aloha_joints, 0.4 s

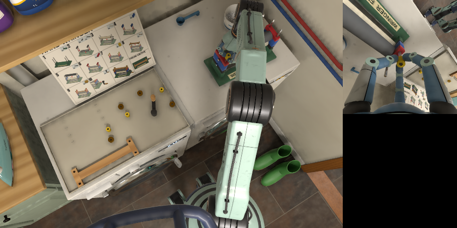R joints 39 37 69 7 71 -144, 463 -362 193, -1 6 -100, -21 98 6, 13, tips 0 -12 145, 14 7 146, -13 6 145. Torso joints 287. Base. Camera 126 104 1125, 25 -15 -96, -51 -86 0
[0.682, 0.639, 1.209, 0.126, 1.239, -2.505, 0.09, 0.000, -0.012, 0.145, 0.014, 0.007, 0.146, -0.013, 0.006, 0.145, 0.287, 0.000, 0.000, 0.000]

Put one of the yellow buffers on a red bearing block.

[0.693, 0.639, 1.212, 0.127, 1.237, -2.516, 0.00, 0.000, -0.009, 0.143, 0.001, 0.001, 0.139, 0.003, 0.000, 0.135, 0.286, 0.000, 0.000, 0.000]
